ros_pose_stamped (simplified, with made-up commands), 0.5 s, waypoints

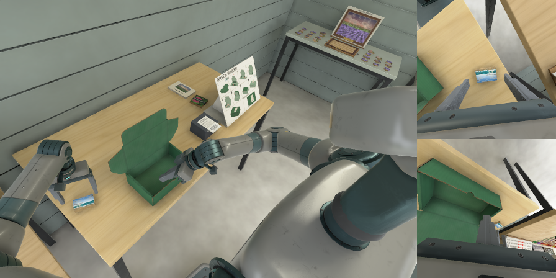R 526 1 141, 43 44 -79, -62 78 10, 0. L 673 280 79, 0 0 -100, 22 98 0, 103. Base. Camera 109 257 910, 45 -52 -73, -63 -76 14
right_pose: {position: {x: 0.5257, y: 0.0006, z: 0.1413}, orientation: {x: -0.295, y: 0.898, z: 0.150, w: 0.290}}
right_gripper: {position: 0.0000}
left_pose: {position: {x: 0.6729, y: 0.2800, z: 0.0792}, orientation: {x: -0.109, y: -0.994, z: -0.001, w: 0.003}}
left_gripper: {position: 0.1031}
base: {forward: 0.0000, left: 0.0000, turn_left: 0.000}

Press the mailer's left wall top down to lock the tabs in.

right_pose: {position: {x: 0.5320, y: 0.0474, z: 0.1263}, orientation: {x: -0.386, y: 0.789, z: 0.224, w: 0.422}}
right_gripper: {position: 0.0001}
left_pose: {position: {x: 0.6733, y: 0.2798, z: 0.0791}, orientation: {x: -0.109, y: -0.994, z: -0.001, w: 0.003}}
base: {forward: 0.0000, left: -0.0001, turn_left: -0.001}
